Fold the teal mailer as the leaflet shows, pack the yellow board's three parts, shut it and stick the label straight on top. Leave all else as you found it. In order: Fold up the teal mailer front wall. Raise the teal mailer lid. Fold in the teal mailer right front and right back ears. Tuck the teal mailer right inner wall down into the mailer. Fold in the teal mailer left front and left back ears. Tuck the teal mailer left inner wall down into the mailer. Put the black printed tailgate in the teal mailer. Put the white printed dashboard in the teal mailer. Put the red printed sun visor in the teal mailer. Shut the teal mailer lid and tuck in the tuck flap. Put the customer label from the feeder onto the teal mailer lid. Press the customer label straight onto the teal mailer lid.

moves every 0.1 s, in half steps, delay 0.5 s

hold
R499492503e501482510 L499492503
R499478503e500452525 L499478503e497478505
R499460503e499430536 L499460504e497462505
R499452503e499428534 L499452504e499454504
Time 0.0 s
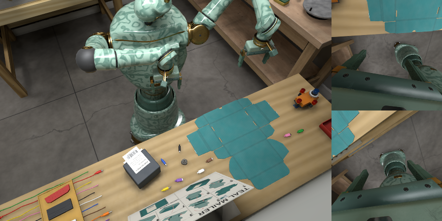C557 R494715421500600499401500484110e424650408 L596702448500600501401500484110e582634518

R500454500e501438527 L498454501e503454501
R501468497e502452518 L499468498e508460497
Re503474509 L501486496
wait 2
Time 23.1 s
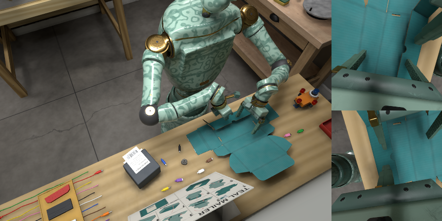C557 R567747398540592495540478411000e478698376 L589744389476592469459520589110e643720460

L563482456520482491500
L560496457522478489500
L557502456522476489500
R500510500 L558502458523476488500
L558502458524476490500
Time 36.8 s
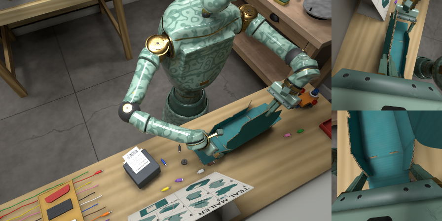C557 R549749365549583525550497413110e456698381 L596701377458586470450505586002e645694449

R556508534495500510500 L500508500
R554502535495500510500
R551500534494500508500
R532500521
R508500506
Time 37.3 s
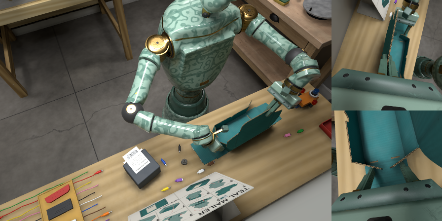C557 R555750369544587522549497413070e464697378 L596701377458586471450505586002e645694449

R477500487500500500500
R455498471
R439488461e449484506
R436478460e447478507
R442472464
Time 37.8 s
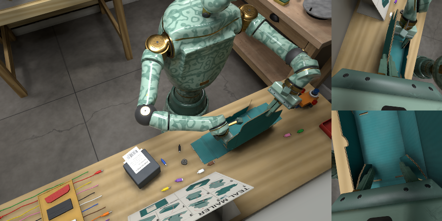C557 R566751376538591518550497413070e474697376 L597701377458586471450505587002e645694449

R452474470
R471482482
hold
hold
hold
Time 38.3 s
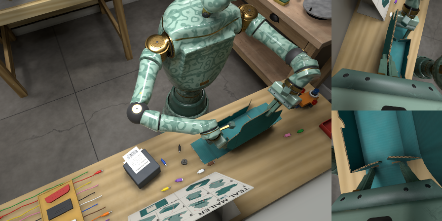C557 R553748368538591519550497413070e462693378 L597701377458586471450506586002e645694449

R483490487506508498480
R465480471513516494500
R451472461518524492500
R448470458520526491500
R445470455522528491500
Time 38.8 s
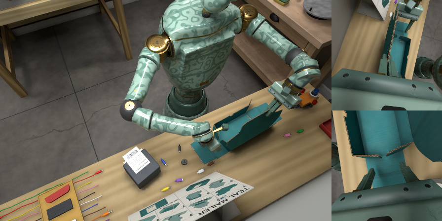C557 R548745365538591519550497413070e459692378 L597701377458586471450505586002e645694449

R443474456520526491500
R442492458515518493500
R443514462508510497500 L498508501
R455534473504504499500 L503506503501500502500
R471542482 L508504506500500506500
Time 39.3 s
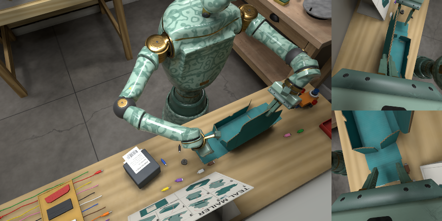C557 R538739357547585523534506406050e449690382 L597701377458586471450505586002e645694449

R487530494 L518498511497500511500
L524494515494500515500
L529490518492500515500
L531490517492498515500e516528530
R502500499 L528492516494498515500
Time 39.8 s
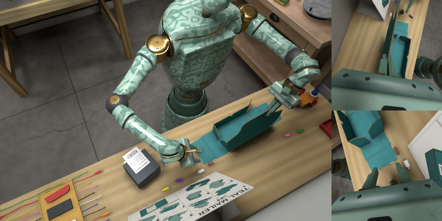C557 R524741348554581525523514404050e444692385 L597701378458586470450506586002e646694450

L521496514496500512500
L513502508498500507500
hold
hold
R521500514503504501500
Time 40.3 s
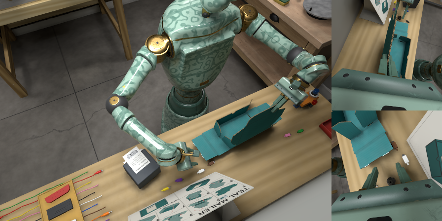C557 R523744348554581525523514404050e444692386 L603698381448578465449505586002e651699456

R540496525505510503500
R537480523509516503500
R521464514515522501500 L500508500
R511466509519528500500e490480501 L490514495505500496500
R510478511521530499500 L482518489510500491500
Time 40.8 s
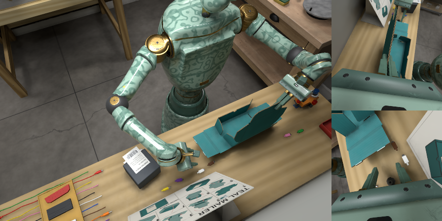C557 R523744348554581525523514404050e445693385 L605697382446575463449505586002e651700458

R511490515523530499500 L476522485511500488500
R515496518523530499500 L473522484510500486500
R517500520523530501500 L472522486508500487500
R521500520523530501500 L477518489509500489500
R522496522526528502500 L483514493506500492500
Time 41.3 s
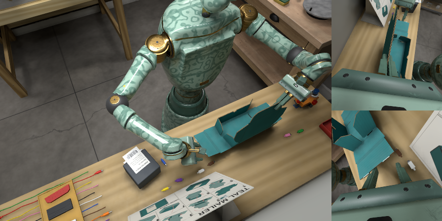C557 R530739352557579524504526404050e444690385 L604698382448577465449505586002e650699455

R525494523526528502500 L488510496504500494500
R527488525526528502500
R529486524526528502500 L495508497
R531488523526528502500
R533492523526528502500
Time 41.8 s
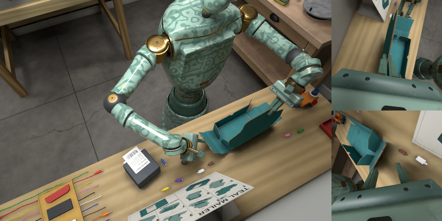C557 R535738357564574523479545413050e442690386 L598701378457585470450505586002e646694449

R535496522526526502500
R538496519526526502500
R538502519525528504500
R539508521525526504500 L494508502
R542516524516522503500e522496489 L492508507499502498500
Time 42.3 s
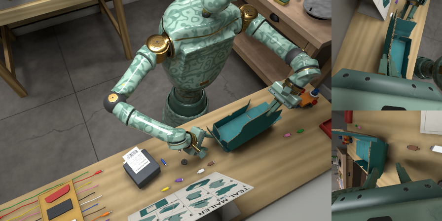C557 R542735363568569523458563434050e443689386 L597701377459586470449505586002e645694449

R542522526507518502500 L488508515496502495500
R540516525492514509500 L485508520491502492500
R535512518484512514500 L482506523491502492500
R530510509482512508500 L484506520491502492500
R522512503485512499500 L485506518494502494500
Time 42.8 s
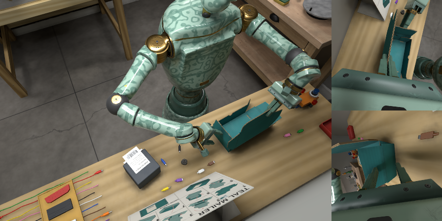C557 R552736368572566521444573462050e447689383 L597701378459586470449506586002e646694449

R511510501 L489504512
hold
R505504503
hold
hold
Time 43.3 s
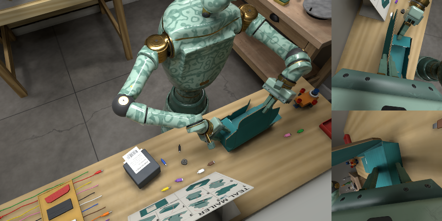C557 R561740372570571506435567464050e453686380 L594702382464585462450517585002e648697452

R503502501 L496506506500500500500
R500502500 L491506511497500497500
R499502498 L490506514494502496500
L490506514494502496500e499514503
L490506509
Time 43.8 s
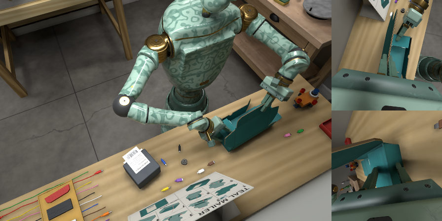C557 R562740372571571503435567463050e453686380 L593702383465585461450519585002e648697453

hold
hold
R504508499490502508500
R508512497482504515500
R511514494475506519500
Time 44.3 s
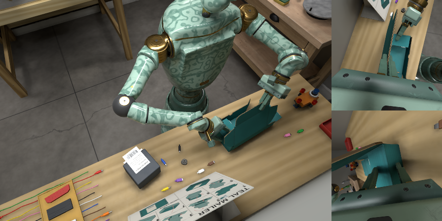C557 R561740372571571503435567463050e453686380 L592703386467584456451525583002e649700454

R514516491471506520500
R512518492466508520500
R512518492466508520500 L497504499
R510518491466508518500e553498487
R510518491466506518500
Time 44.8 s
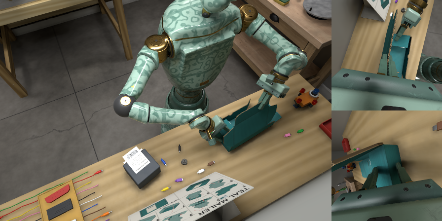C557 R562741372566575496430559460050e457684379 L592703386467584456451525584002e649699454

R507516489465506516500
R506516487465504516500
R502516487467504515500
R497514486470502516500
R487508485475502515500
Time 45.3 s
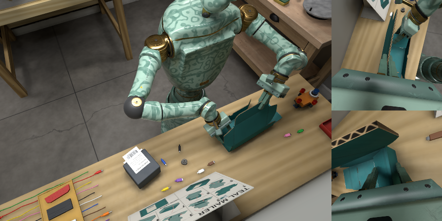C557 R564744370551580469419533452050e469683375 L592703386467584456451525584002e649700454

R480502484480500511500
R484500489489500506500
hold
hold
hold
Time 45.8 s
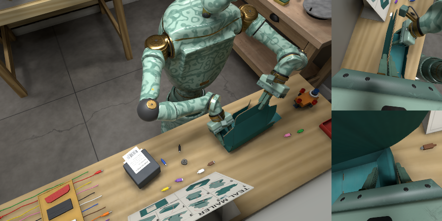C557 R565747367539574445414507449050e479685374 L592703386467583456451524584002e649700454

R494498496498502501460
R489498493498502501460
R489498493500500500460
hold
hold
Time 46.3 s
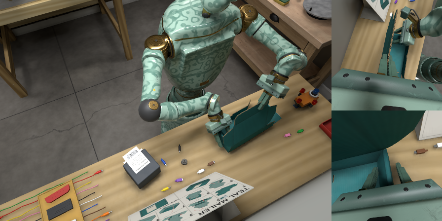C557 R563747365536572441414500449050e479685374 L591703386467583456451524584002e649700454

R495502497499502503471
hold
hold
hold
hold
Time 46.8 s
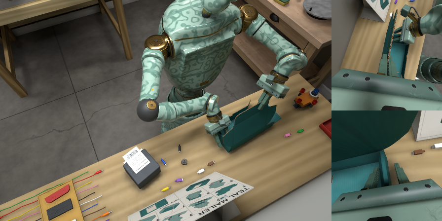C557 R562746365537572441414501448023e477685374 L591703386466583456451524584002e648700454

hold
hold
R499504498
R502502499
hold
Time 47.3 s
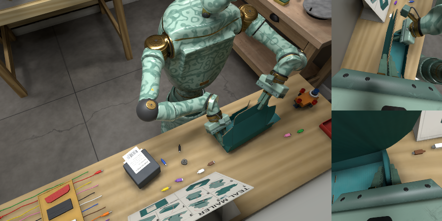C557 R561746365537572441414502449019e477685374 L591703386466583456451524584002e648700454

hold
R500502500
hold
hold
hold
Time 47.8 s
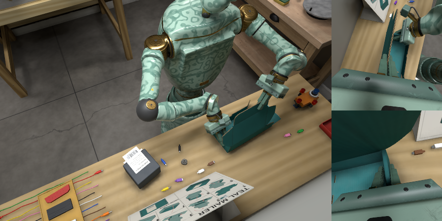C557 R561746365536572441414501449016e477685374 L591703386466583456451524584002e649700454

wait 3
R497512499499500503508
R497522499
R495530497e504510501
R495532497501500504508
R495530497
R495526497501502504508
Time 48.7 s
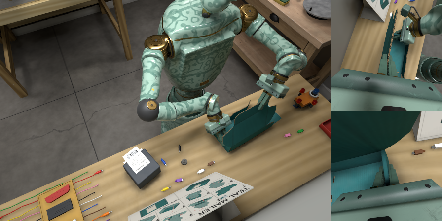C557 R562747365536572440414501449013e477685374 L591703386467584456451524584002e649700454

hold
hold
R496526495
R496530495
R496530495
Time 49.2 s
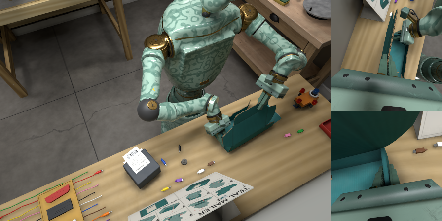C557 R562749365536573442414501448015e478685374 L591703386467584456451525584002e648700454

hold
hold
hold
hold
R498516494494502500510
R498504494494502500509
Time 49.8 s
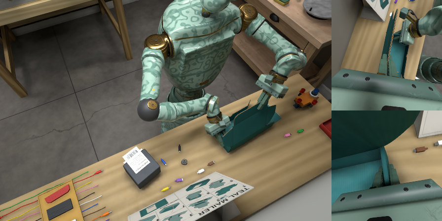C557 R561750365536574442414501449015e478685374 L591703386467584456451525584002e648700454

R498492494
R501482496
R501486497
R502492499
hold
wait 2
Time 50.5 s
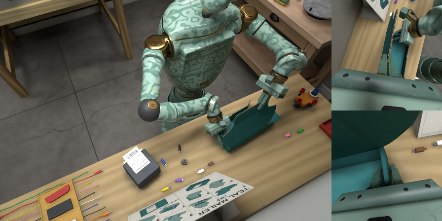C557 R561749365534574442414500449024e478685374 L591703386467584456451524584002e649699454

hold
R498500501500500500476
hold
R495500497
R497500499498500501500
hold
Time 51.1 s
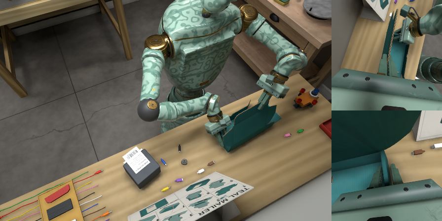C557 R561747364535572440414500449024e478685374 L591703386467584456451524584002e649699454

hold
hold
hold
R499500498498500501513
R500500500
hold
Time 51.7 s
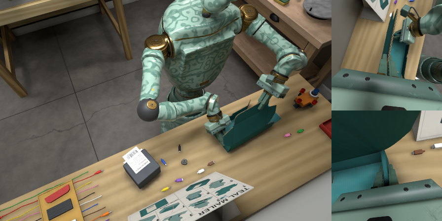C557 R561747364536572440414501449011e477685374 L591703386466583456451524584002e649700454

hold
hold
hold
R500500500
hold
hold
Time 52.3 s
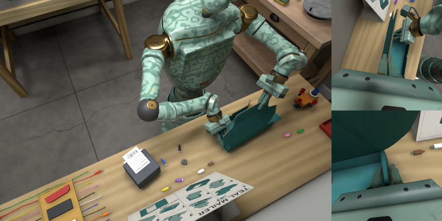C557 R561747364536572440414500449024e478685374 L591703386466584456451524584002e649700454

R500500500500500500476
R497500499
R497500499
R497500499501500502500
hold
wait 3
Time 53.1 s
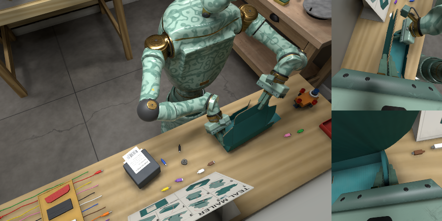C557 R561747364536571440414500449011e477685374 L591703386466583456451524584002e649700454

R498512501500500500508
R498524501
R498532501e504512501
R498534501503500503508
R498532501
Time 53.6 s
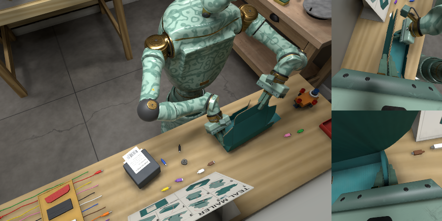C557 R561747364535572440414500449010e478685374 L591703386466583456451524584002e649700454

hold
hold
hold
R499528496
R499530496
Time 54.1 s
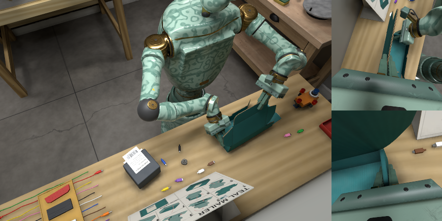C557 R561749365535573441414501449011e478685374 L591703386467584456451525584002e648699454

hold
hold
hold
hold
R501528496
hold
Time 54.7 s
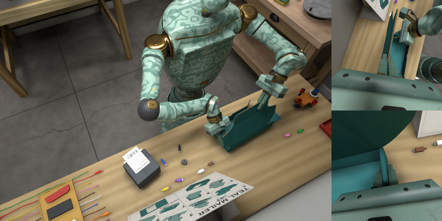C557 R561750365535574442414501449011e478685374 L591703386467584456451525584002e648700454

hold
R501530496
hold
hold
hold
hold
hold
hold
R501530496
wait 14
R501532496
hold
hold
hold
hold
hold
R501518496492500496513
R501504496
R503490495491500497500
R503482497
R504484499
hold
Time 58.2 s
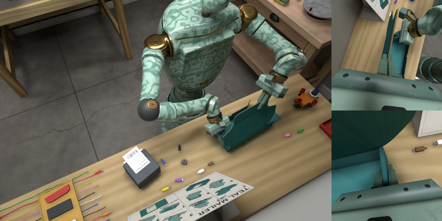C557 R561750365534575443414501449023e478685374 L591703386467584456451525584002e648699454

R500498500
hold
R500500500500500500476
R498500501
R497500499
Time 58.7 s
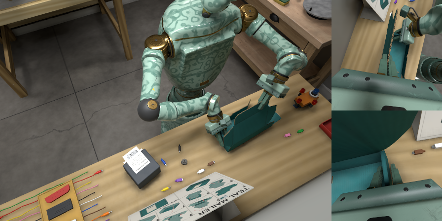C557 R561747364535572440414500449024e478684374 L591703386467584456451524584002e649699454

hold
hold
R497512499500500500508
R497524499
R496532499
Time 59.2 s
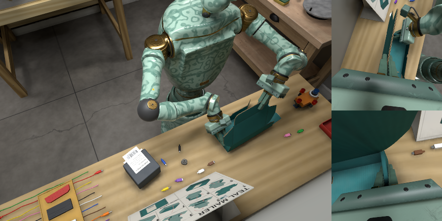C557 R561747364535572440414500449009e478684374 L591703386467584456451524584002e649699454

R496534499501500502508
R496532499
hold
hold
hold
R497528497e504514501
